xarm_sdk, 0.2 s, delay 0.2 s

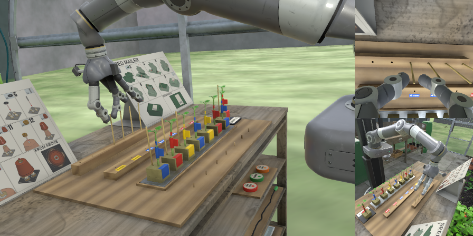R 791 37 139, -2 -7 -100, 17 -98 7, 15, tips 0 -20 176, 30 122 160, 0 18 178, -30 122 159. Camera -17 679 381, 62 -74 -26, -78 -62 -8
arm.set_servo_cartesian([791.0, 37.4, 139.1, 176.1, 2.1, 9.8])
arm.set_gripper_position(81)
arm.move_thumb(0.0, -20.0, 176.3)
arm.move_index(30.3, 121.7, 159.7)
arm.move_middle(0.0, 17.9, 177.9)
arm.move_ring(-30.3, 122.4, 159.1)

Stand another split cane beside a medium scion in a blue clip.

arm.set_servo_cartesian([791.0, 37.3, 139.3, 176.1, 2.1, 9.8])
arm.set_gripper_position(0)
arm.move_thumb(0.0, -11.6, 175.8)
arm.move_index(30.3, 125.0, 156.4)
arm.move_middle(0.0, 9.8, 178.0)
arm.move_ring(-30.3, 124.4, 157.1)
